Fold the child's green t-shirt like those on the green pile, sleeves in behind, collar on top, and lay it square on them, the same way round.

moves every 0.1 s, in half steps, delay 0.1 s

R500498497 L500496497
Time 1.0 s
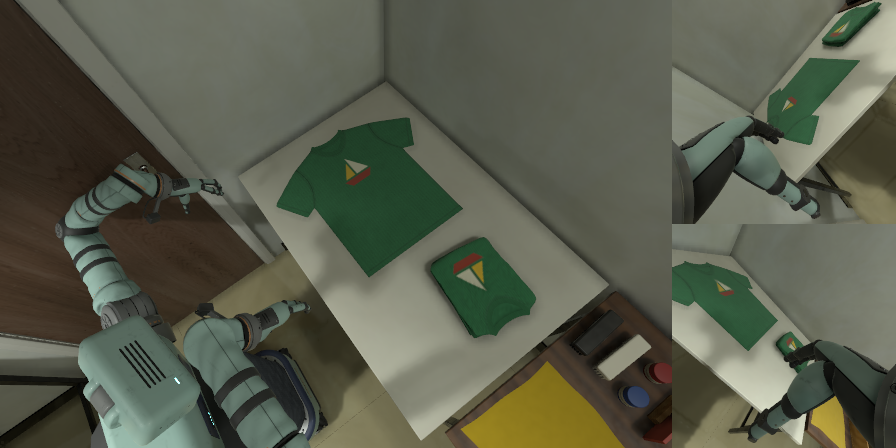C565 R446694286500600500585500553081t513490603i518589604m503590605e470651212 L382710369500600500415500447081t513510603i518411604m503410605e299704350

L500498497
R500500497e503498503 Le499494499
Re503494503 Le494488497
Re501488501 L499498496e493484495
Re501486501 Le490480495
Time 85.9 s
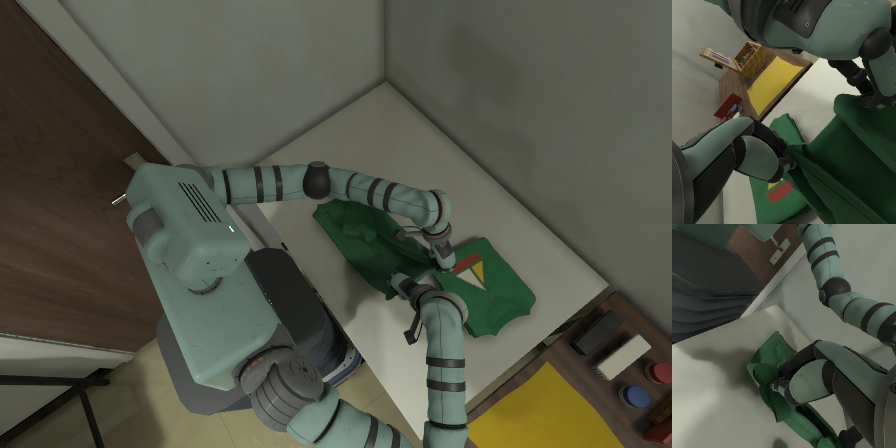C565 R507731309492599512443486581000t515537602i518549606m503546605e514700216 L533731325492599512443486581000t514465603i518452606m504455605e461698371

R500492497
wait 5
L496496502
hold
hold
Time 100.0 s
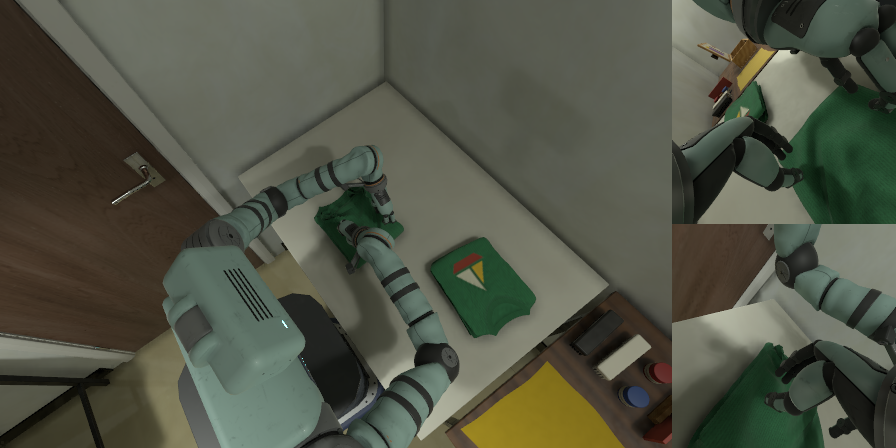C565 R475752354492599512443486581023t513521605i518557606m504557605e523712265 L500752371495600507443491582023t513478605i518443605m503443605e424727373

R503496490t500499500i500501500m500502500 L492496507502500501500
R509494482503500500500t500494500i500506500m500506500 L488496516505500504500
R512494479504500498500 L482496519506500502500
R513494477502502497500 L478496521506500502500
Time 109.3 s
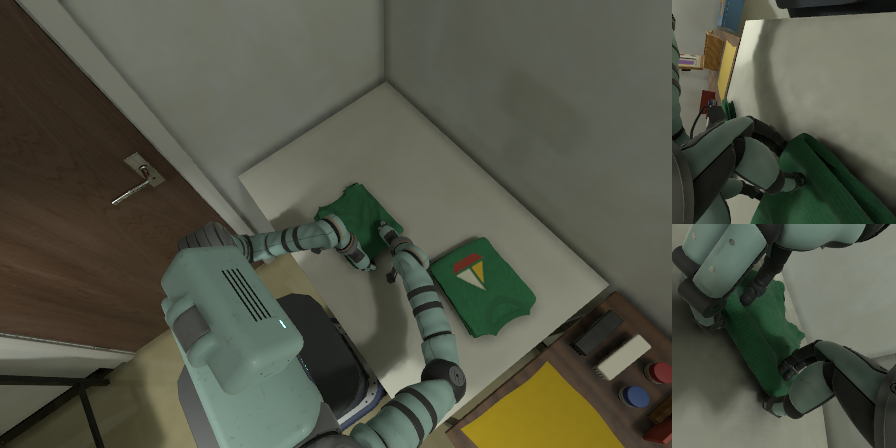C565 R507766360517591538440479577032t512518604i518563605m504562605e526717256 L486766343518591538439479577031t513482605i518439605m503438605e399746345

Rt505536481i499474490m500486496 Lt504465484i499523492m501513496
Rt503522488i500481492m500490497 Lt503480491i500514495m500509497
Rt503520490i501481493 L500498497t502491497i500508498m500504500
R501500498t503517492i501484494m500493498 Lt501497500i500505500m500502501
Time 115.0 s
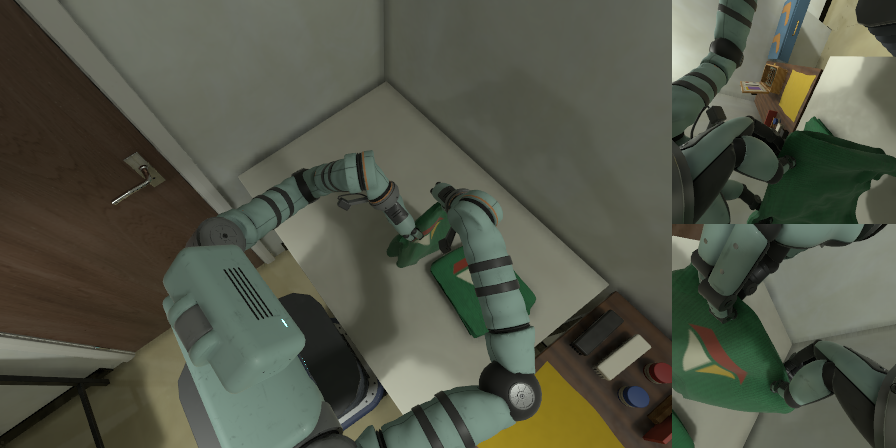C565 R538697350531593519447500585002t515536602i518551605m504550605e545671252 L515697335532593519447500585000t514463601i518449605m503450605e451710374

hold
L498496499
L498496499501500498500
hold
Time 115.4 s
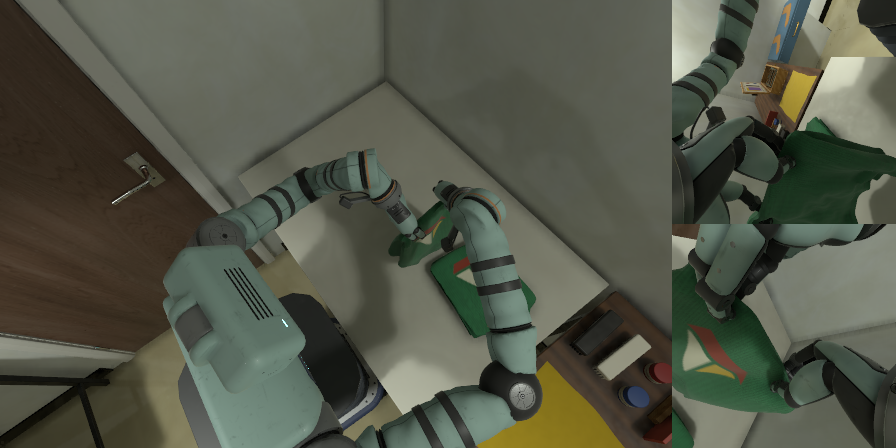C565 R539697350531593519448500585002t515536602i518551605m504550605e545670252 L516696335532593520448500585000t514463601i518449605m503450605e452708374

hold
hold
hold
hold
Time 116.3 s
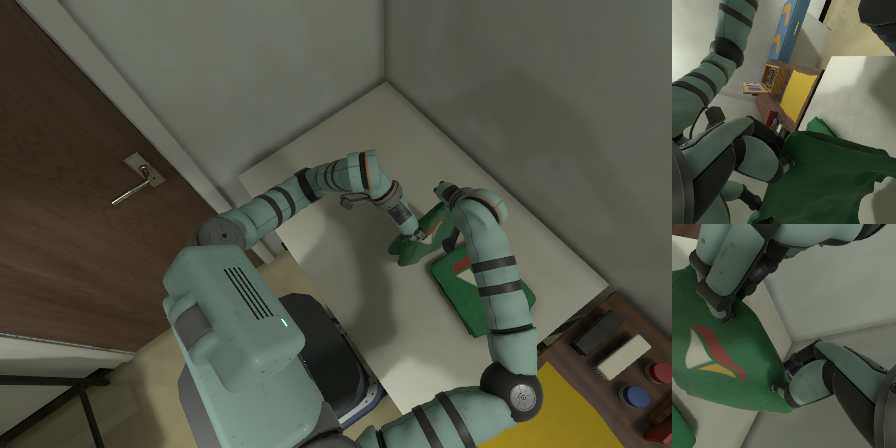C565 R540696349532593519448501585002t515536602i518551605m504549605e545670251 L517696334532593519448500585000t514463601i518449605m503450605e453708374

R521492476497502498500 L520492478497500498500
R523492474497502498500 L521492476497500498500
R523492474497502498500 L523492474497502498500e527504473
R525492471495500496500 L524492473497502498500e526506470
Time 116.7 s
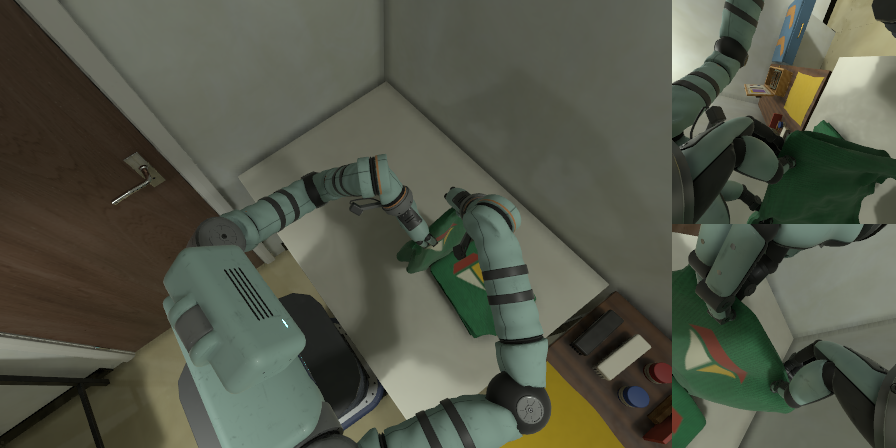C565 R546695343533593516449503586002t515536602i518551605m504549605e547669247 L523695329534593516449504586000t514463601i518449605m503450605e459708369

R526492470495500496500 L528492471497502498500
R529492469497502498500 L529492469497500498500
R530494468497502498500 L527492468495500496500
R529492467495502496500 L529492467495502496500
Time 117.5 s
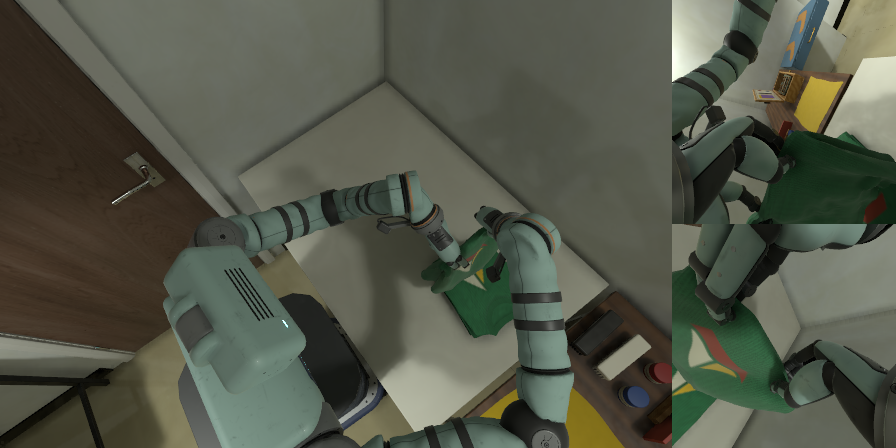C565 R560693329538592510451511586002t515536602i518551605m504549605e550667236 L537693315537592509451511587000t514462601i518449605m503450605e469708356

R532496462494502498500 L531496463495502496500e515484491
R532496462494502498500 L531496463495500496500e513482493
R531498463495502496500t508543462i498463475 L531498463495500496500e513482493
R531498463495502496500 L531498463494502495500e513482493
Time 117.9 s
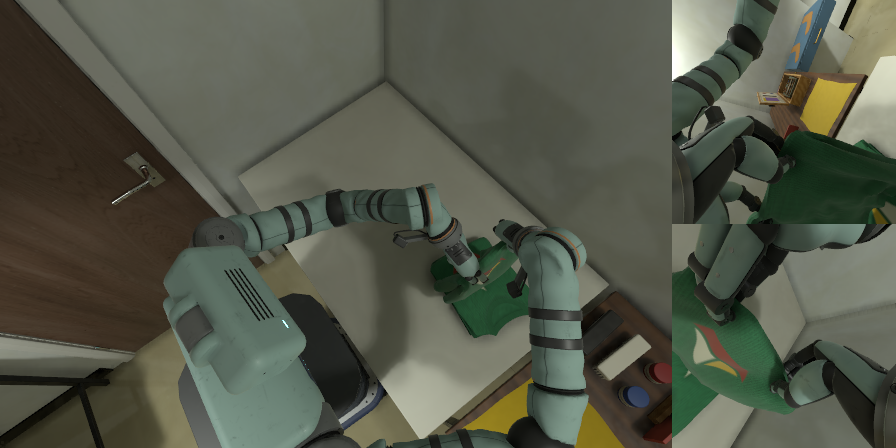C565 R568693320540592506452516586002t515535602i518551605m503548605e550667230 L545693306539592506452515587000t514462601i518449605m503450605e473703354

R532498462495502496500 L531498463494502495500e515480491
R531498461495502496500 L530498465495500496500e515478491
R530500462494502498500 L528498464495500496500e516478490
R528500464494500498500 L528500464495502496500e514478488
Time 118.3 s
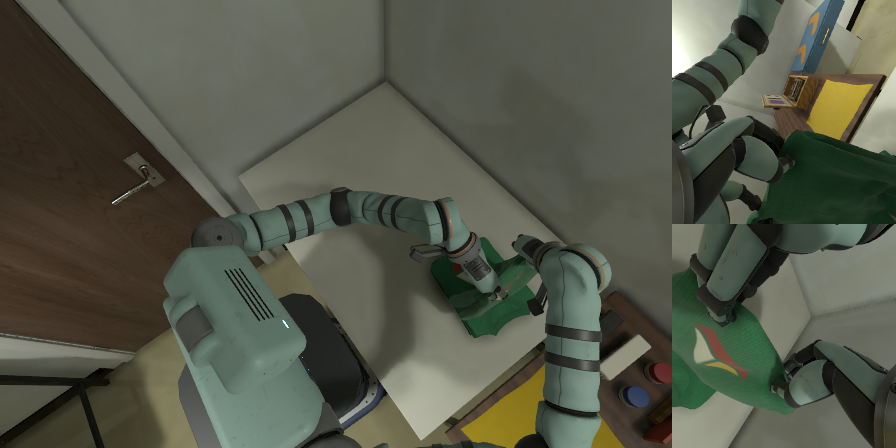C565 R575694313542591502453519586002t515535602i518551605m503548605e551666226 L552694299541591503453519586000t514462601i518449605m503450605e475699353

R531498463495502496500 L528500464495502496500e514478488
R528500464495502496500 L527500465495500496500e514478488
R527502465495502496500 L526500467494500498500e513478487
R526500467495502496500 L525500469495502496500e511476486
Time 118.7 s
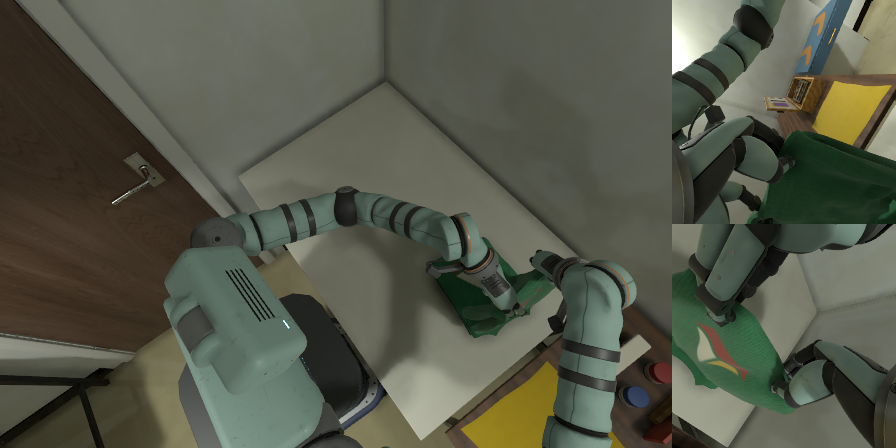C565 R583695303544590498455524586002t515535602i518550605m503548605e551666220 L560695290543590499454523586000t514462601i518449605m503450605e480693349

R526502467494502498500t508544462 L523502467495502496500e512476484
R525502469 L522502469495500496500e514478483
R522502472497500498500 L522502472495500496500e513488477
R521502470495500496500 L521502473495500496500
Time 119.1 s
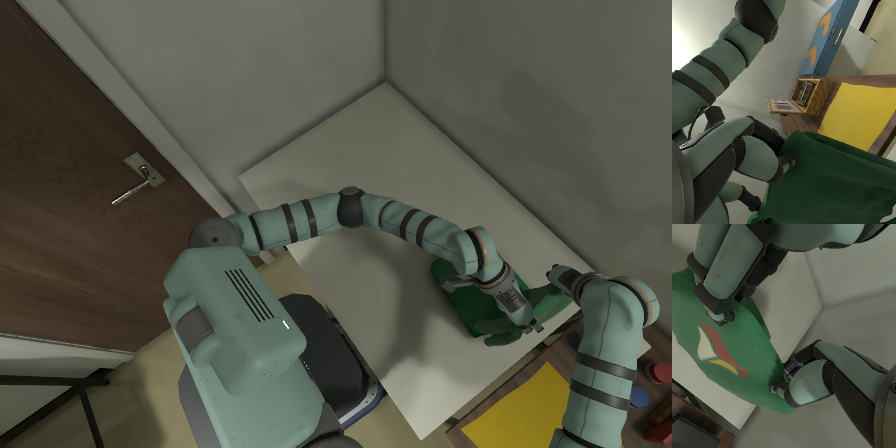C565 R590696296545589495455527585002t515535603i518550605m503548605e551667217 L566696283545589495456527585000t514462601i518449605m503450605e482688345

R519502472495502496500m502481488 L518502474497500498500
R517502475497502498500 L516500477497502498500
R516502477497502498500 L513502477497502498500
R513500480 L512502479497500498500
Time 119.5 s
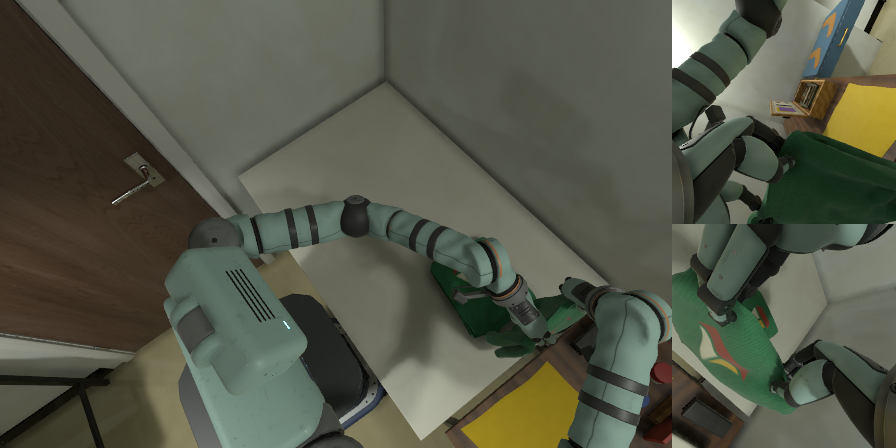C565 R595697290546588493456530585002t515535603i518550605m503548605e551667214 L571697277546589493457529585000t514462601i518449605m503450605e485687339

R511500483498500499500t508544461 L511500483
R505498491 L505498491498500499500
hold
L494496501
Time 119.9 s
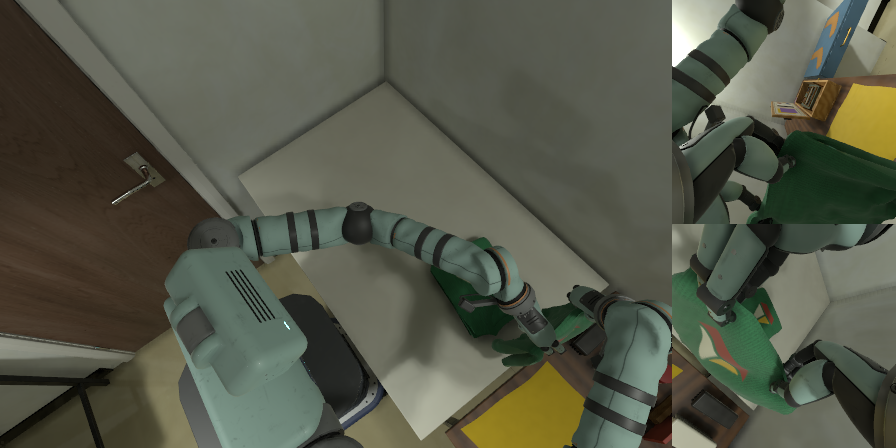C565 R597698287547588492456531585002t515535603i518550605m503548605e551667213 L573698274546588492457530585000t514462601i518449605m503450605e485687336

R496496502
hold
hold
L494496501
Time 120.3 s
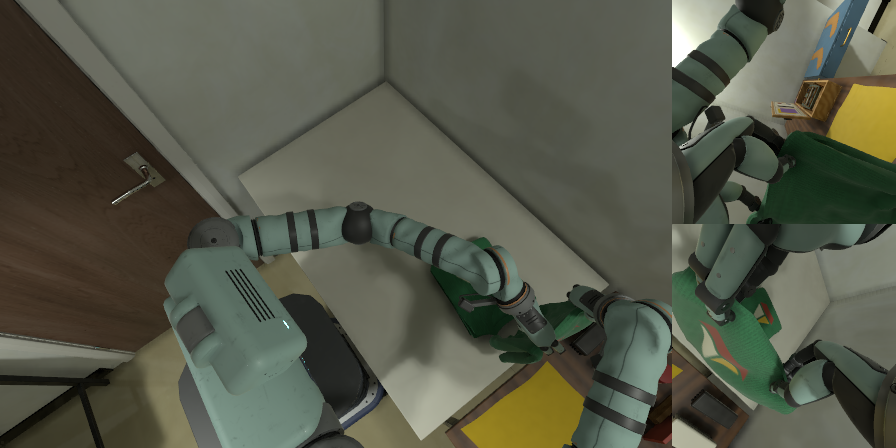C565 R597698287547588492456531585002t515535603i518550605m503548605e551667213 L573698274546588492457531585000t514462601i518449605m503450605e485687336

R494496501
hold
R496496502
hold
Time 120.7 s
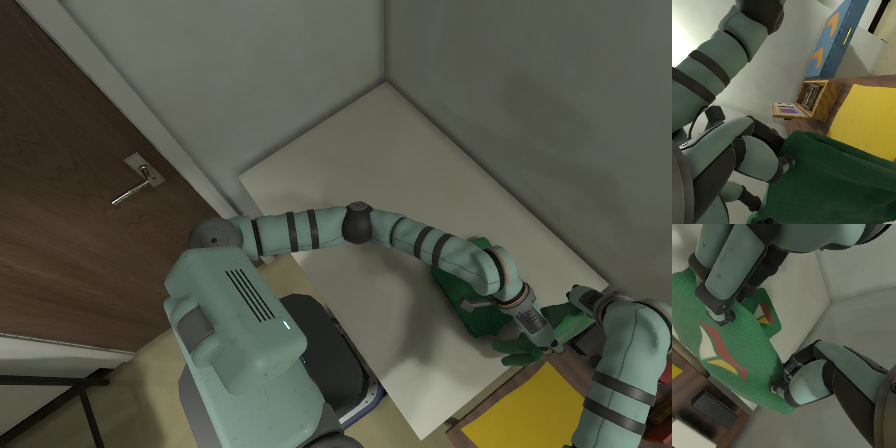C565 R596698288547588492457531585002t515535603i518550605m503548605e551667213 L573698274546588492457531585000t514462601i518449605m503450605e485687336

hold
hold
L494496501
hold
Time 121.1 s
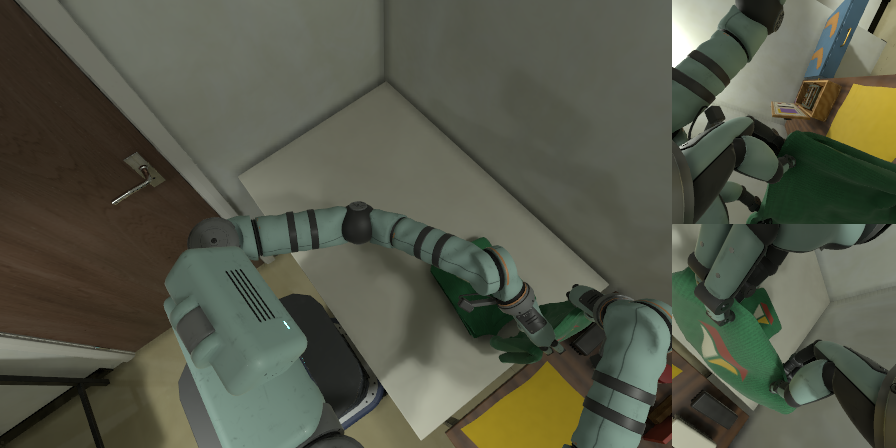C565 R596698288547588492456531585002t515535603i518550605m503548605e551667213 L573698274546588492457531585000t514462601i518449605m503450605e485687336

hold
hold
hold
hold
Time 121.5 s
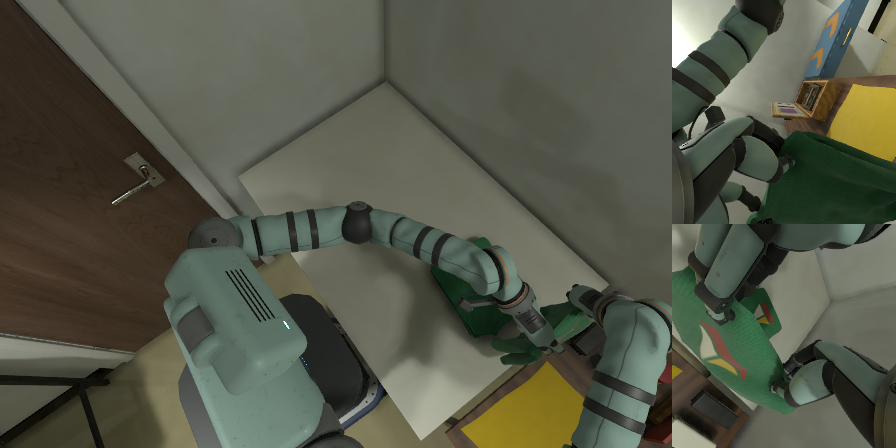C565 R596698288547588492456531585002t515535603i518550605m503548605e551667213 L573698274546588492457531585000t514462601i518449605m503450605e485687336

hold
hold
hold
hold
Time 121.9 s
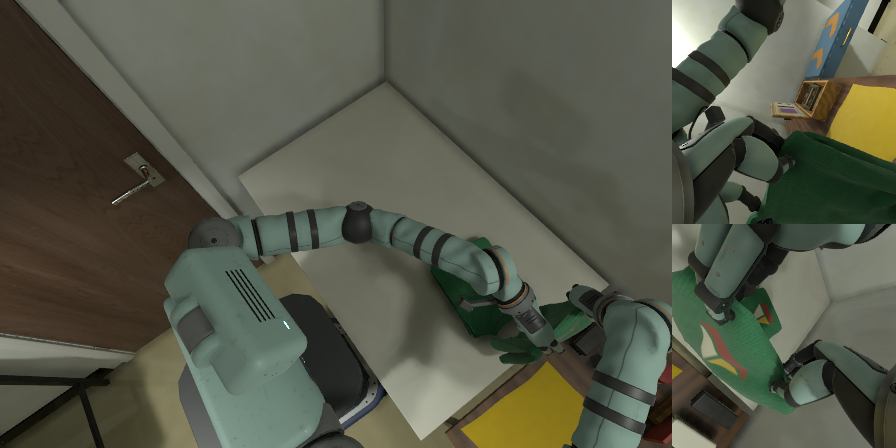C565 R596698288547588492456531585002t515535603i518550605m503548605e551667213 L573698274546588492457531585000t514462601i518449605m503450605e485687336

hold
hold
R497506500 L496506502
R498514503 L498514503
R499518504 L499518504
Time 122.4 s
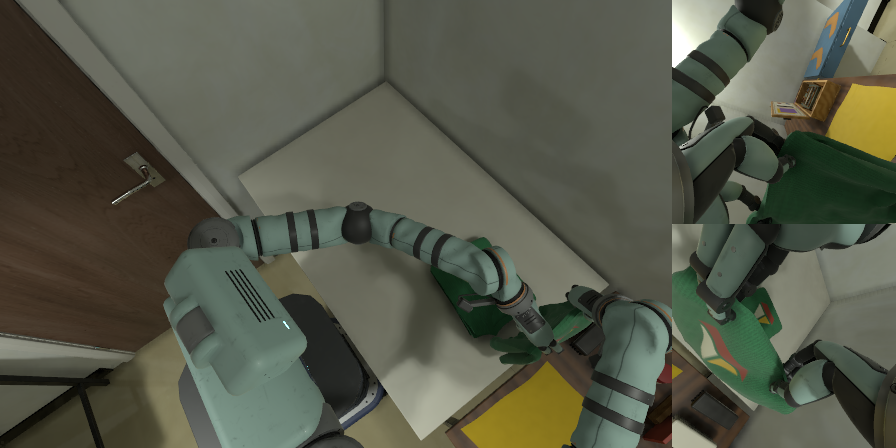C565 R596700288547588492456531585002t515535603i518550605m503548605e551668213 L573700275546588492457531585000t514462601i518449605m503450605e485688336

R499520504 L499520504
R496522505 L496522505
R495522506 L495522506498498499500
R494524508 L493522509
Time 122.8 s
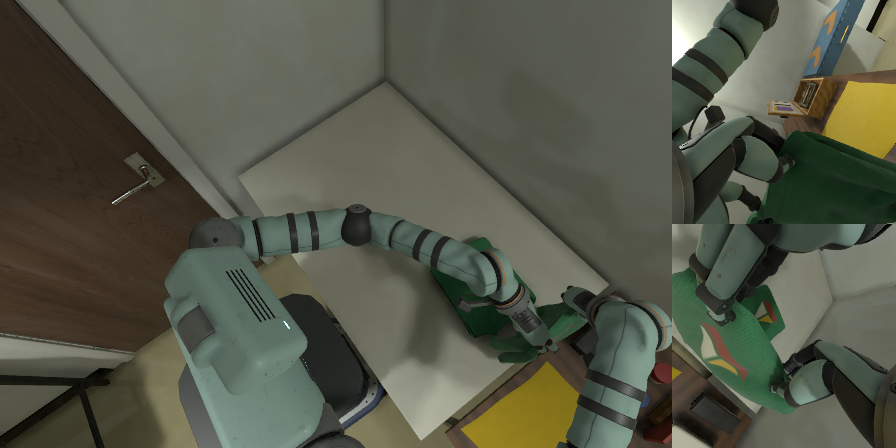C565 R597705289547588492457531585002t515535603i518550605m503548605e551671213 L573705276547588492457531585000t514462601i518449605m503450605e484691336

R493524509 L491524511500500500500
R490526515 L489526517
R487526520 L487526520
R484518523498500499500 L484518523
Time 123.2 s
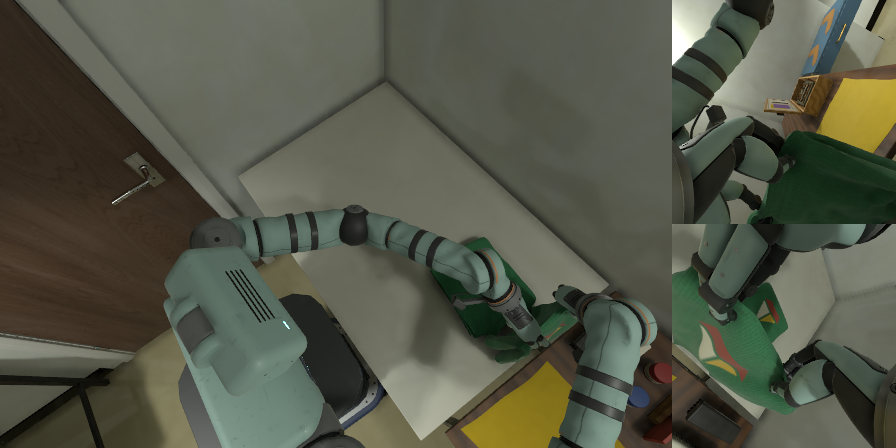C565 R595712292547588492457531585002t515535603i518550605m503548605e551675215 L572712279547588492456531584000t514462601i518449605m503450605e482697340

R482512526 L482510526498500499500
R479506530498502499500 L478508531
R478502534498502499500 L477504533497500500500
R476502537497500498500 L477502536496500499500
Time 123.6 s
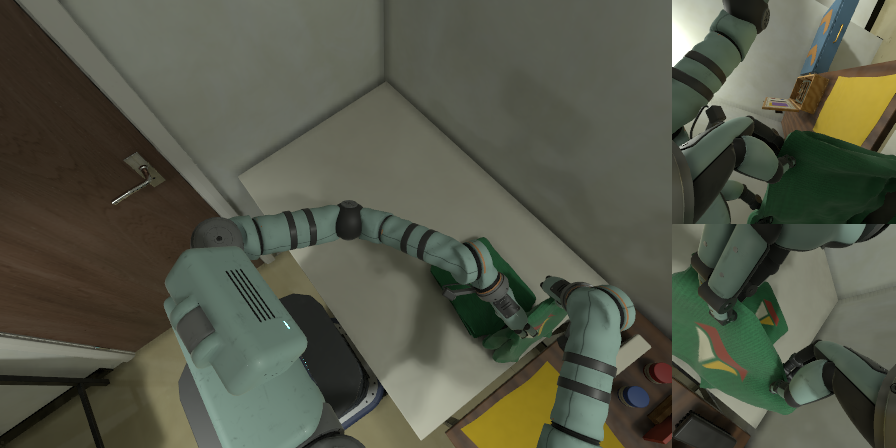C565 R592715298547588490457532584002t515535603i518550605m503548605e551676218 L568714285547588491456532584000t514462601i518449605m503450605e479700344

R476504537 L475504539
R476504537498500499500 L475504539498500499500e479508537
R476504537498500499500 L477506536497500498500e477506536
R476510534497500498500 L477510533e475514529
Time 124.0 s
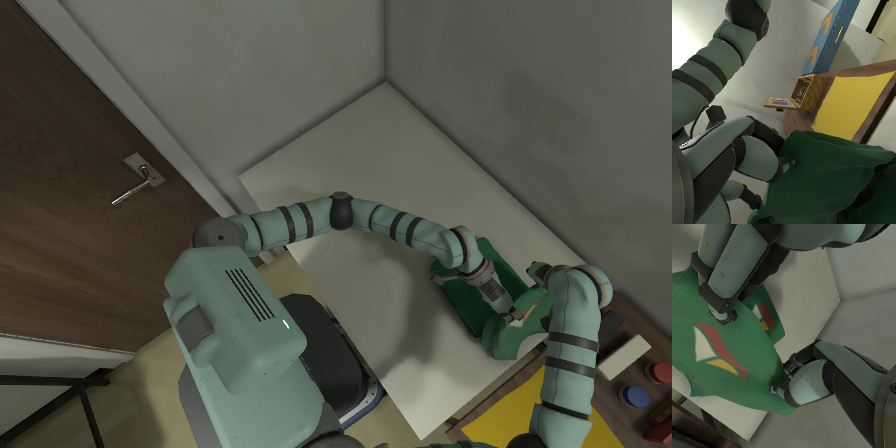C565 R588716306548587489457534584002t515535603i518550605m503548605e551676225 L564716293548587489457534583000t514462601i518449605m503450605e474704352

R477514533 L476514534497502500500
R478516534497500498500 L478518534496502499500
R478520534 L478520534
R478522534497502498500 L478522534498500499500
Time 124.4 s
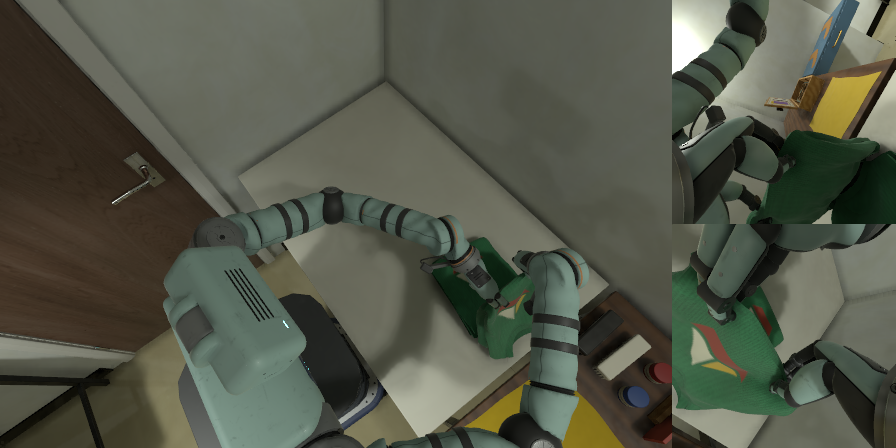C565 R583721314549586486458537583002t515535603i518550605m503548605e550678234 L559721302549586486458537583000t514462601i518449605m503450605e466709359

R478522531 L478522531497500498500
R479522530497500498500 L479522530497500498500
R479522530 L481522531496500499500
R482522529497500498500 L481522531
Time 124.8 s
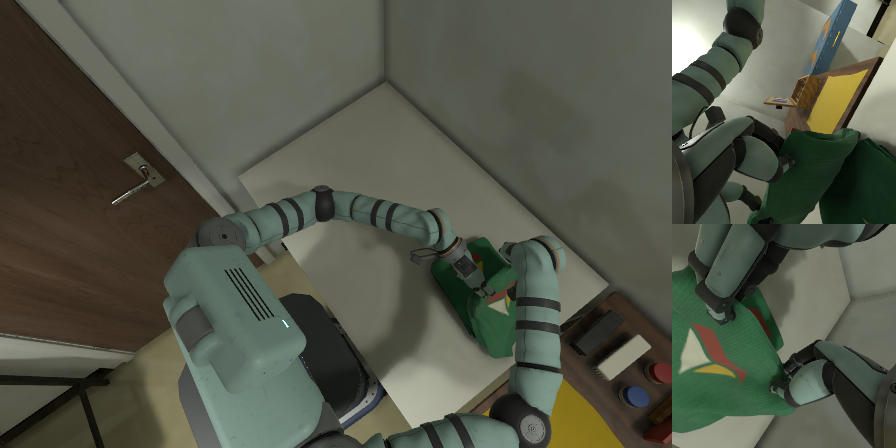C565 R579726321550585484458540582002t515535603i518550605m503548605e548680239 L555726308550585484458539582000t514462601i518449605m503450605e461713362

R482524529 L481524528498500499500
R481524528497500498500m502481489 L482524526497500498500
R483524525497500498500 L483524528497500498500
R483522525497502498500 L483524525497500498500
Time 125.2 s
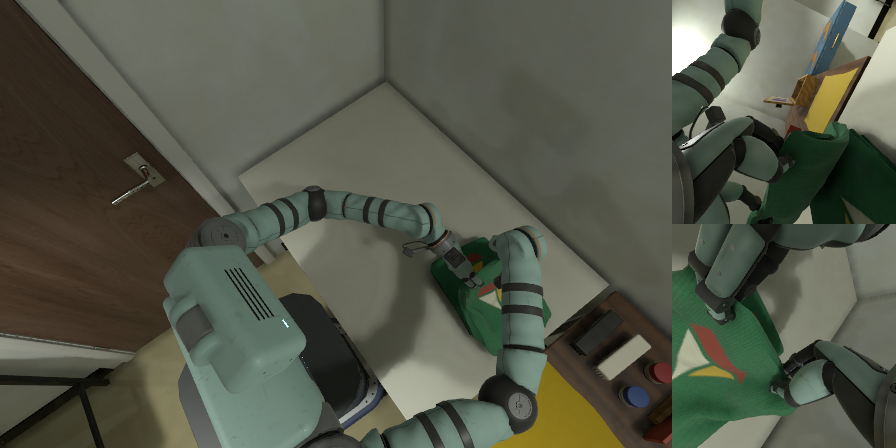C565 R576732327551584482459542581002t515535603i518550605m503548605e546682247 L552732314551584482459542581000t514462601i518449605m503450605e455717365

R483524525 L484524523497500498500
R484524523497500498500 L484524523497500498500
R486522522 L484524523
R486522522497500498500 L486522522497500500500
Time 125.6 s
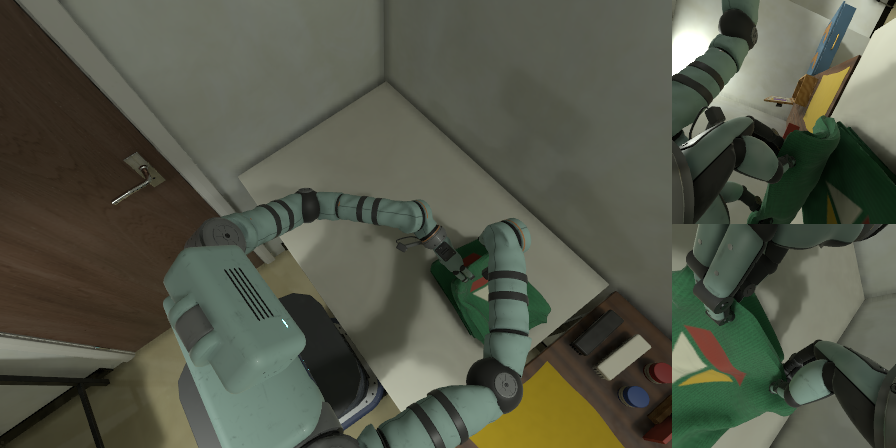C565 R572739334552583479460545580002t515534603i518550605m503547605e541686255 L548738321552583480460545580000t514462601i518448605m503450605e448722366

R485522519 L487522520496500499500
R486520517498500499500 L487522520497500498500
R488520519497500498500 L488518519497500498500
R486518517 L488518516
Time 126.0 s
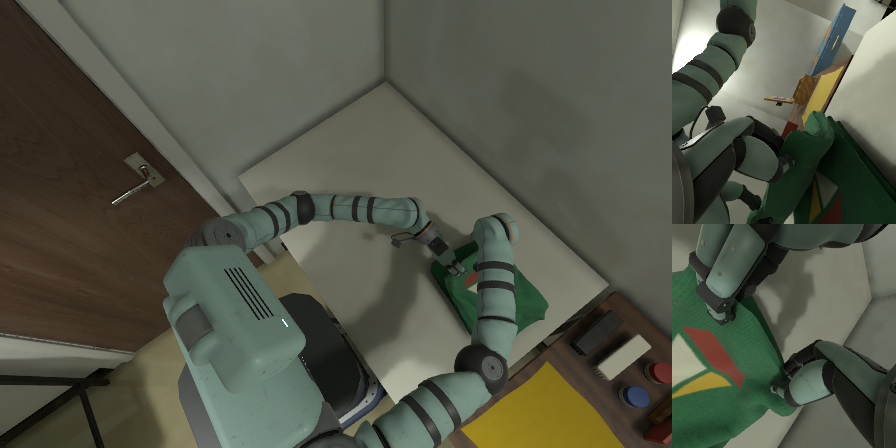C565 R570744338553582478460547579002t515534603i518550605m503547605e538687260 L546743325553582478460547579000t514462601i518448605m503450605e444724366

R488516516498500499500 L488518516498500499500m501520488
R490516513497500498500 L489516514498500499500
R490514510 L490516513498500499500
R490512510 L491514511498500499500
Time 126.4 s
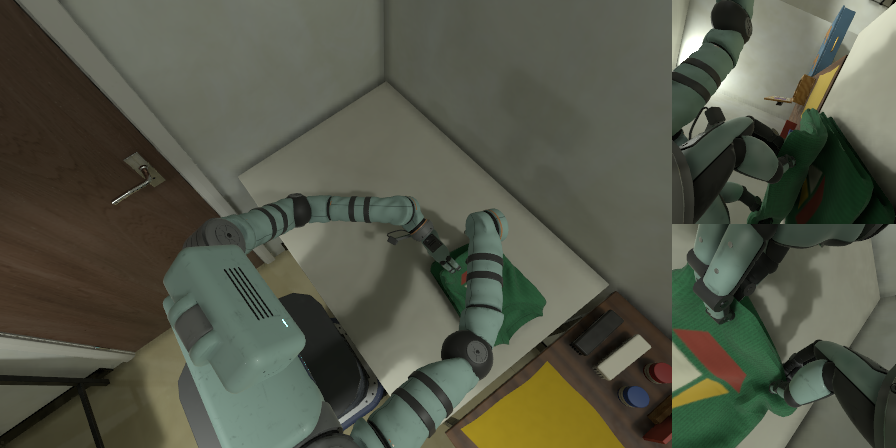C565 R568749342554581476461550577002t515534603i518550605m503547605e533689267 L543748329554581476461549578000t514462601i518448605m504450605e440727365

R491510508498500499500 L493510509498500499500
R495504503 L496506505498500499500
L497500500
hold
